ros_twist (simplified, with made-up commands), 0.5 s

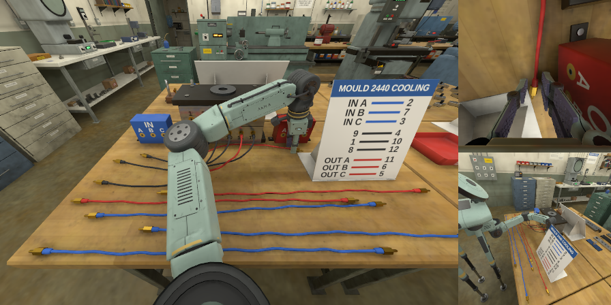R 632 -384 24, 3 -20 -98, 91 -40 11, 26. Base. Head -14 41. Camera 238 -21 406, 73 -19 -66, -25 -97 0

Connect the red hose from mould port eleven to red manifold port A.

twist: {linear: {x: 0.000, y: -0.003, z: -0.009}, angular: {x: 0.00, y: 0.00, z: 0.00}}
gripper: {position: 0.000}
cmd_vel: {linear: {x: 0.000, y: 0.000}, angular: {z: 0.000}}
head: {pan: 0.00, tilt: 0.00}
